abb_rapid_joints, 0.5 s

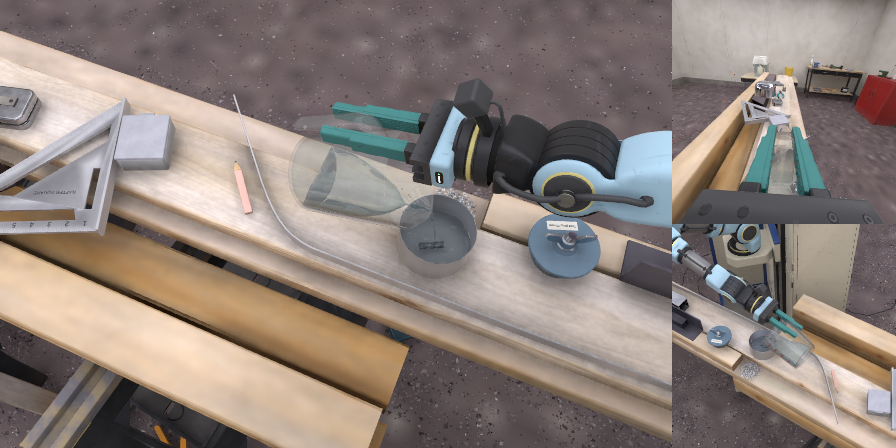R joints 67 61 84 119 131 6 -17, 765 -47 1114, 69 69 -22, 70 -71 0, 22. Torso joints 654. Camera 425 82 1599, 42 -15 -90, -37 -93 -2
MoveAbsJ [66.9,60.6,83.8,119.2,131.2,6.4,-16.7], vmax, fine, tool0;
g_MoveTo 21.9;
Set_torso [654.2];

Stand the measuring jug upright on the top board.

MoveAbsJ [52.3,49.1,76.8,105.7,138.6,-14.3,-11.3], vmax, fine, tool0;
g_MoveTo 0.3;
